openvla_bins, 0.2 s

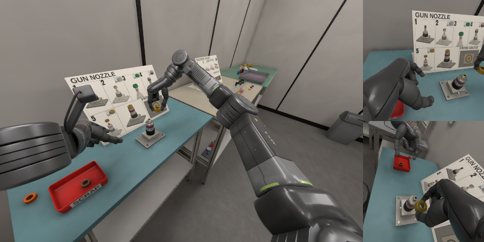R -109 -58 537, -11 90 43, -91 8 -40, 15, tips 15 26 124, 15 66 125, 7 45 62, -10 43 56, -22 42 51. L -222 45 384, 31 29 91, 83 38 -41, 35, tips 15 -12 124, 15 -81 126, 7 -43 74, -10 -40 66, -22 -40 59. Base. Camera 437, 8 -80 -59

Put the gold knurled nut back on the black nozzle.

119 134 122 144 110 115 1 128 128 128 128 128 128 128 128 128 128 128 128 128 128 128 128 128 128 128 128 128 95 128 128 128 128 128 128 128 128 128 128 128 128 128 128 128 128 128 128
